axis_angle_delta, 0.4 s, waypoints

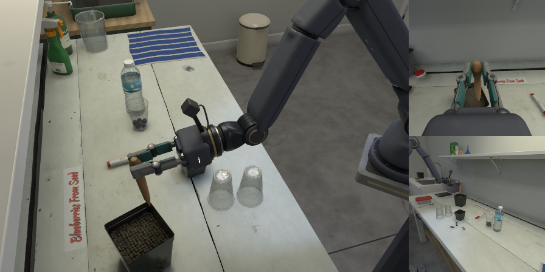R 557 360 288, 70 70 -15, 71 -71 0, 21. Camera 231 700 771, 35 -65 -67, -88 -48 0

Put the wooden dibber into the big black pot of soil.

position: -1.2 3.5 -0.9; rotation: 0.58 -0.52 0.63 7.5; gripper: 0.0
